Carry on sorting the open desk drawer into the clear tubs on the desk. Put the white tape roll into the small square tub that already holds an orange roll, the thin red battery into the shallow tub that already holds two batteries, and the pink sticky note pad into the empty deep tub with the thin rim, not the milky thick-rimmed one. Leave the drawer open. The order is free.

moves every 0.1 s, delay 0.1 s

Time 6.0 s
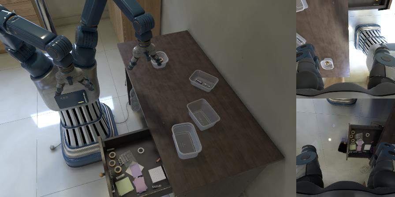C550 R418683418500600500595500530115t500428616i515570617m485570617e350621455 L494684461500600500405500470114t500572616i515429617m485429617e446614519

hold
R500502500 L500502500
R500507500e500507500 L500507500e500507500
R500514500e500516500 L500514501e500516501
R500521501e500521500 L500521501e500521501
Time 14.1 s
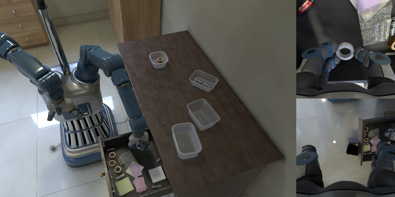C550 R403713403500600500599500514115t500428616i515570617m485570617e343651452 L484786408500600500404500471028t500527615i516477617m484477618e454683463

L494460525496509501500
L498463535496510501500
L502468542496510501500
L505473546496511501500
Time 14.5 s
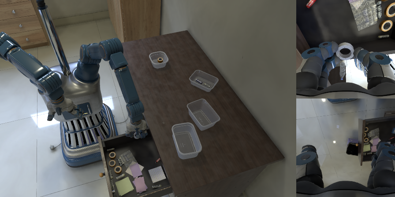C550 R403713403500600500599500514115t500428616i515570617m485570617e343651452 L482772418499600495402498481027t500527615i516477617m484477617e454669474

L506476547496511502500
L507479548496510502500
L508482549496510502500
L509484550496511502500i497505498m503506498
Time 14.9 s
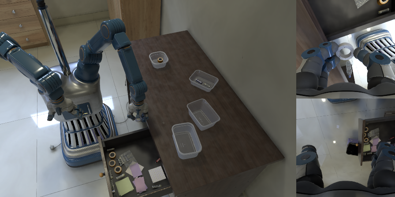C550 R403713403500600500599500514115t500428616i515570617m485570617e343651452 L485761439496599488400496497027t500527615i516477617m484477617e456656495

L510485550496511502500
L511486550496511502500
L511487550497511503500
L511489551497511503500
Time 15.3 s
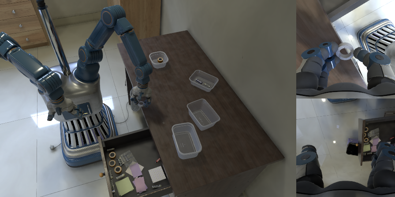C550 R402713403500600500599500514115t500428616i515570617m485570617e343651452 L489754464490598482402493516027t500527615i516477617m485477617e454649517

L512490551496511502500
L512490551496511503500
L512491551497511503500
L513492551497511503500
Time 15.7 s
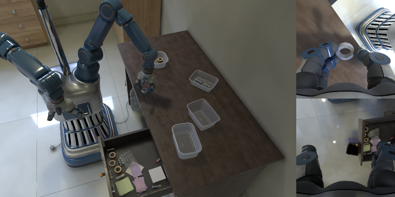C550 R402713403500600500599500514115t500428616i515570617m485570617e343651452 L494749486483596479406490532027t500527615i516477617m485477617e451647526

L512493551497511503500
L512494550497511503500
L513494551497511503500
L513495551497512504500
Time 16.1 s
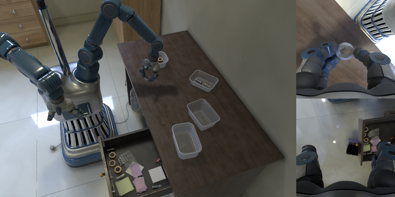C550 R402713403500600500599500514115t500428616i515570617m485570617e343651452 L500746509475594477413489548027t500527615i516477617m485477617e453648529

L513496551498512504500
L513497551498511504500
L513497551498511503500
L513499551498511503500
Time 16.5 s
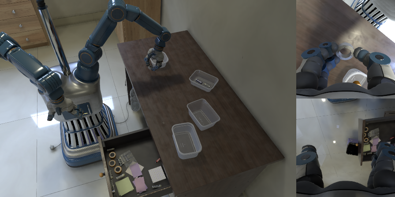C550 R402713403500600500599500514115t500428616i515570617m485570617e343651452 L505744528467592478422486561027t500527615i516477617m485477617e459652529

L513500551498511504500
L512502550498508503500
L511504547499504501500
L508506537
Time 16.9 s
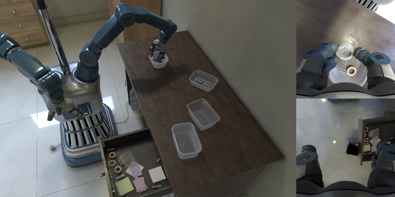C550 R403713403500600500599500514115t500428616i515570617m485570617e343651452 L510744551459589480433485572027t500527615i516477617m485477617e470661532

L504507525
L502505513i496505498m504506497
hold
hold
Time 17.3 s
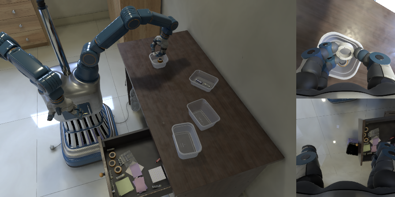C550 R403713403500600500599500514115t500428616i515570617m485570617e343651452 L513747563459589480433485573027t500527615i515477617m485477617e475668536

hold
hold
L499511500
L499522499501499501500
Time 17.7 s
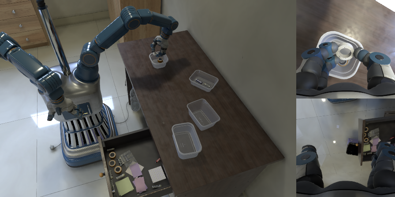C550 R402713403500600500599500514115t500428616i515570617m485570617e343651452 L513747563459589481433485573027t500527615i515477617m485477617e475668536

L500524499
L500521500500499500500
L499519501
L499516500
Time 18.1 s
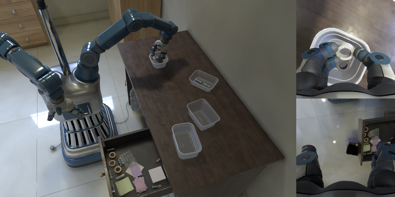C550 R402713403500600500599500514115t500428616i515570617m485570617e343651452 L512758563459589481432484572027t500527615i515477617m485477617e478672537

L500509500
hold
L500500501
hold
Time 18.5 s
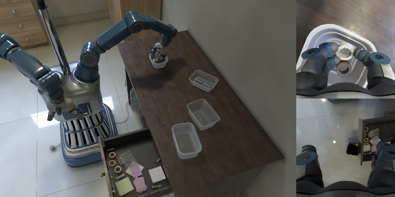C550 R402713403500600500599500514115t500428616i515570617m485570617e343651452 L512761563459589481432484572027t500527615i515477617m485477617e479673537

Lt500494498i498504499m502505498
Lt500498499i499501499m501502499
Lt500501500i500499500m500499500
Lt500502500i500499500m500499500
Lt500502500i500498500m501498500
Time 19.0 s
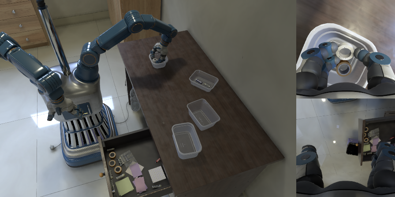C550 R403713403500600500599500514115t500428616i515570617m485570617e343651452 L512761563459589481432484572030t500528616i516476617m484476617e479674537

Lt500502500m501498500
Li499498500
hold
hold
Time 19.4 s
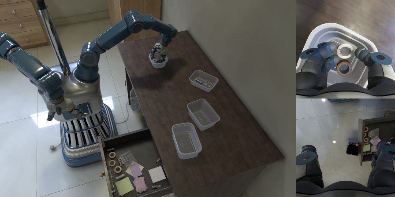C550 R403713403500600500599500514115t500428616i515570617m485570617e343651452 L512761563459589481432484572033t500530616i516474617m485474617e479674537

hold
L500498500m500499500
L500490500t500499500i500498500m500498500
L501480500
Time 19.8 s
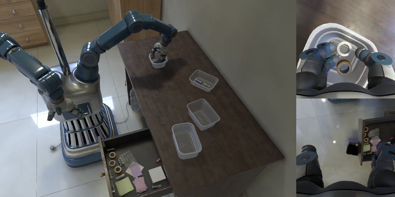C550 R403713403500600500599500514115t500428616i515570617m485570617e343651452 L512760563459589481432484572034t500530616i515473617m485474617e479673537

L500470500m500498500
L500465500
L500468500
L500475500
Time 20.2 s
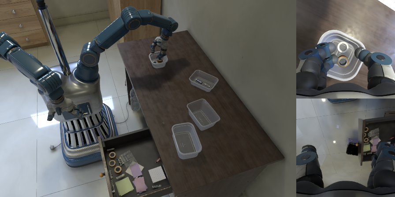C550 R402713403500600500599500514115t500428616i515570617m485570617e343651452 L513747563459589481432484572035t500530616i515472617m485472617e475668536

L500487500
L500496500
hold
hold
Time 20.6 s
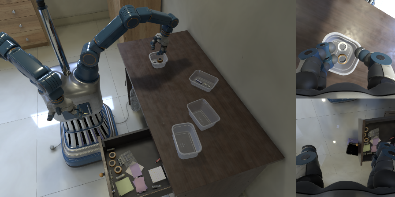C550 R403713403500600500599500514115t500428616i515570617m485570617e343651452 L513742563459589481432484572035t500530616i515471617m485472617e473666536

Lt500501500
Lt500506503i500494502m500494502
Lt500520505i500481504m500480504
Lt500532503i500467502m500466502
Lt500535499i500464499m500464499
Li500474497m500474497
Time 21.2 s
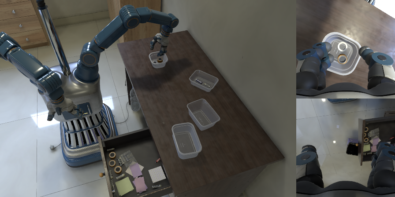C550 R403713403500600500599500514115t500428616i515570617m485570617e343651452 L513742563459589481432484572075t500550621i515452622m485451622e473666536

Lt500517495i500483496m500484496
hold
hold
L497502488500499497500t500500499i500501499m500501499
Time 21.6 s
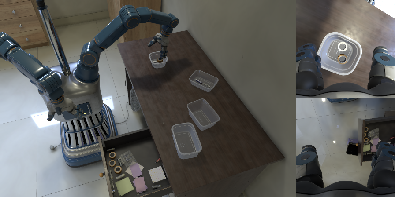C550 R403713403500600500599500514115t500428616i515570617m485570617e343651452 L513742563459589481432484572114t500570617i515431618m485431618e473666536

L494504473501498494500t500492500i500508499m500507499
L491505461502497492500t500488500i500511499m500511499
L490507453502497490500t500489500i500510499m500510499
L489507450502497489500t500490499i500510499m500510499
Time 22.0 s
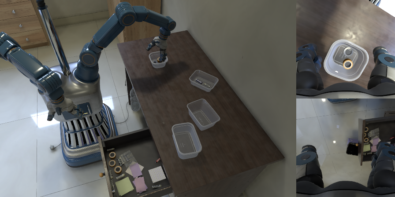C550 R402713403500600500599500514115t500428616i515570617m485570617e343651452 L510744552466592481429488570106t500565617i515437618m485437618e467659533

L488507449503497489500t500490500i500511500m500511500
L488507449503497489500t500489499i500512499m500512499
L488508449502498489500t500489498i500512497m500512497
L488508450502498489500t500489496i500512495m500512495
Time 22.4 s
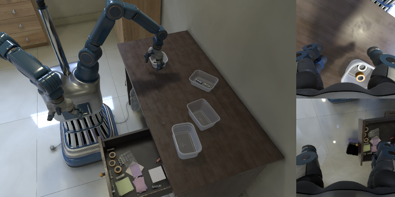C550 R402713403500600500599500514115t500428616i515570617m485570617e343651452 L505748530483597484425498566082t500554616i515449617m485449617e453648531

L487507450502498489500t500488494i500513493m500513493
L487507449502498489500t500487493i500513494m500513494
L488508449502498489500t500488495i500512496m500512496
L488509450502499489500t500489497i500512498m500512498
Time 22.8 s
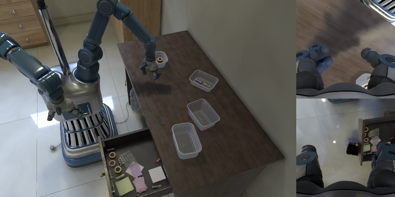C550 R402713403500600500599500514115t500428616i515570617m485570617e343651452 L500751507500599487424508564054t500540611i515463611m485463611e446645531

L488509450503499489500t500490498i500511499m500511499
L488509450503499489500t500488499i500511500m500511500
L488510450502499489500t500498499i500501500m500501500
L489510449501499488500t500496499i500502499m500502499
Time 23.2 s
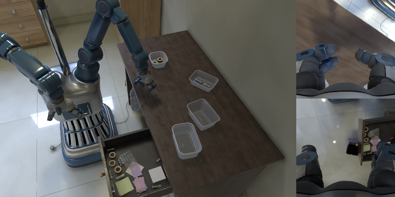C550 R402713403500600500599500514115t500428616i515570617m485570617e343651452 L494756482519598492426519564028t500526608i515476610m485476610e449646523

L489510449502499488500t500497500i500504500m500504500
L490511449502499489500t500498500i500502500m500502500e513513460
L491512450502500489500t500497499i500503499m500503499e512516457
L493512450503500488500t500497500i500503500m500502500
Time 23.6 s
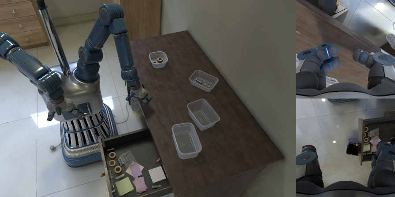C550 R402713403500600500599500514115t500428616i515570617m485570617e343651452 L489761459535594496430529565023t500524608i515478609m485478609e455651506

L493513449503501488500t500499499i500502499m500502499
L494515450502501489500t500499501i500501501m500501501
L496516451502501489500t500499500i500501500m500501500
L498517451503501489500t500497499i500502499m500502499
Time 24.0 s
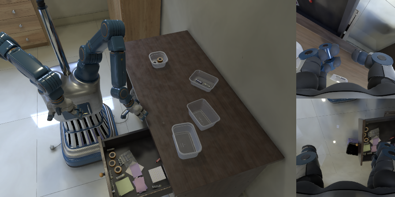C550 R402713403500600500599500514115t500428616i515570617m485570617e343651452 L487766440548587499436537567020t500522607i515480609m485480609e456659489

L499518451503502490500t500500501i500501500m500501500
L502521453502502492500t500498499i500502499m500502499
L506523454501501494500t500500501i500500501m500500501
L511525456
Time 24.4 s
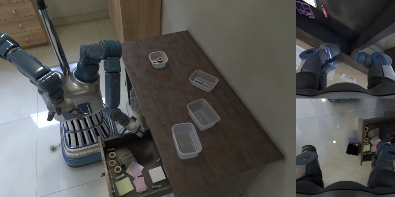C550 R402713403500600500599500514115t500428616i515570617m485570617e343651452 L487776415561579501443543570017t500521607i515481609m485481609e451678464

L515527459500501499500
L520529464
L522529469
L521524478
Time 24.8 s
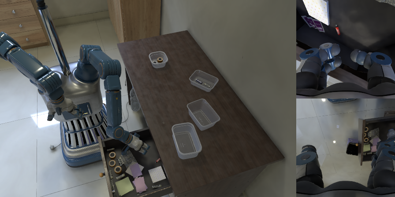C550 R403713403500600500599500514115t500428616i515570617m485570617e343651452 L493788398563578502445544571018t500521608i515481610m485480610e451698454

L517517487
L510508494
L504502499
L501499500500500500500
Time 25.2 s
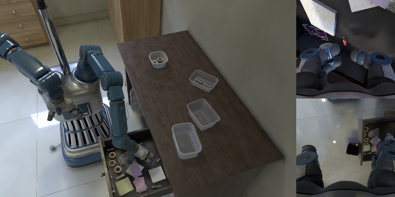C550 R403713403500600500599500514115t500428616i515570617m485570617e343651452 L499795392563578501445544571018t500521608i515481610m485480610e452706452

L501499501
hold
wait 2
L500499500
hold
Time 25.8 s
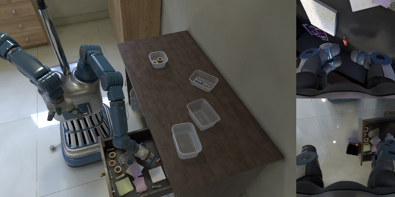C550 R403713403500600500599500514115t500428616i515570617m485570617e343651452 L499795393563578502445544571018t500521608i515481610m485480610e452706452

L500499500
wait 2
L506505500499500500500
L512512500499501501500
L517517500499501502500
L518518500498501501500
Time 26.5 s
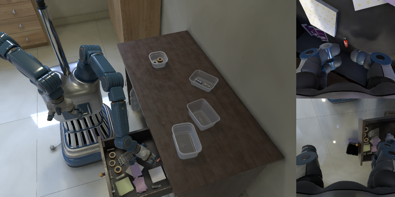C550 R402713403500600500599500514115t500428616i515570617m485570617e343651452 L502797392562578501445544571018t500521608i515481610m485480610e453709453

L515515501
L512510501499501501500
L509507502
L507506503
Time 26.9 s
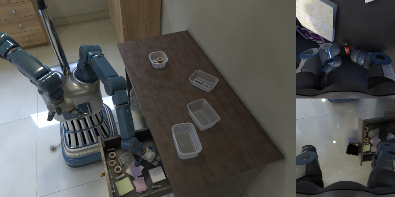C550 R402713403500600500599500514115t500428616i515570617m485570617e343651452 L509804393561579499445544571018t500521608i515481610m485480610e456717454

L504503502
hold
hold
hold
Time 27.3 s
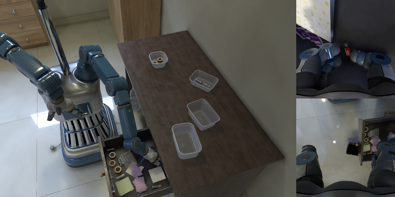C550 R402713403500600500599500514115t500428616i515570617m485570617e343651452 L511805393561579498445544571017t500520608i515481610m485480610e457718454

L500501500t500495501i500506500m500506500
L500502500
Lt500495500
Lt500495500i500507502m500507502
Lt500495500i500507502m500507502
